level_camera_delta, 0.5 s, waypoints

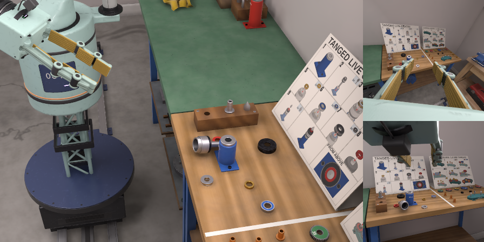R -210 637 954, 85 44 -30, -31 -5 -95, 70. Camera 940, 0 63 77, 100 0 0

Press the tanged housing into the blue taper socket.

R629636519504456501500
